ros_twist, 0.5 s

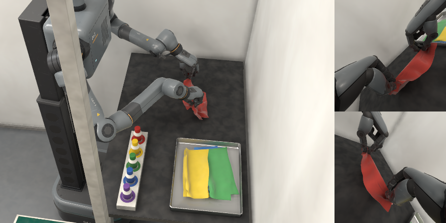R 516 72 131, 9 10 -99, 67 73 13, 0, tips 20 43 121, 25 60 123, 6 50 125, -14 43 56. L 470 229 153, 14 -2 -99, -99 8 -14, 0, tips 17 -33 124, 24 -48 124, 6 -50 122, -14 -43 56. Base. Camera 650 -1233 1492, -13 66 -74, 98 22 2

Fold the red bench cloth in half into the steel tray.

right_twist: {linear: {x: 0.017, y: -0.074, z: 0.097}, angular: {x: 0.09, y: -0.10, z: -0.24}}
right_gripper: {position: 0.000}
right_thumb: {thumb_x: 0.000, thumb_y: 0.000, thumb_z: 0.000}
right_index: {index_x: 0.000, index_y: 0.000, index_z: 0.000}
right_middle: {middle_x: 0.000, middle_y: 0.000, middle_z: 0.000}
right_ring: {ring_x: 0.000, ring_y: 0.000, ring_z: 0.000}
left_twist: {linear: {x: 0.035, y: -0.060, z: 0.099}, angular: {x: -0.01, y: -0.13, z: -0.13}}
left_gripper: {position: 0.000}
left_thumb: {thumb_x: 0.000, thumb_y: 0.000, thumb_z: 0.000}
left_index: {index_x: 0.000, index_y: 0.000, index_z: 0.000}
left_middle: {middle_x: 0.000, middle_y: 0.000, middle_z: 0.000}
left_ring: {ring_x: 0.000, ring_y: 0.000, ring_z: 0.000}
cmd_vel: {linear: {x: 0.000, y: 0.000}, angular: {z: 0.000}}
